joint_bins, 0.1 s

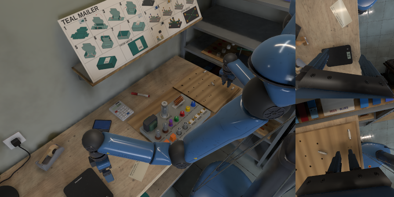R joints 31 -11 111 -11 -95 -113, 316 -407 914, -4 -19 -98, -99 17 0, 25. L joints 34 27 86 0 -114 26, 501 495 1046, 0 0 -100, -86 50 0, 94. Torso joints 816. Base. Camera 85 670 1880, 44 -52 -73, -80 -59 -7

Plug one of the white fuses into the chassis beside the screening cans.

139 127 124 127 136 119 67 128 128 128 128 128 128 255 128 128 128 128
